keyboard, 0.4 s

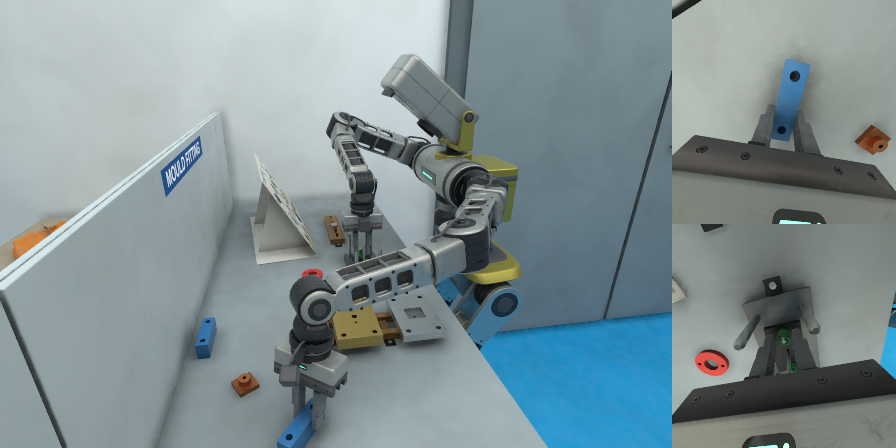R 63 517 1046, 0 100 0, 99 0 13, 24. L -61 536 475, -8 99 -13, -86 0 51, 26. Base. Camera 568, -1 38 92, 100 3 0

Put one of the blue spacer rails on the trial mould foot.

R> a3 r58 w14 L> d18 r32 w55 e8 x26
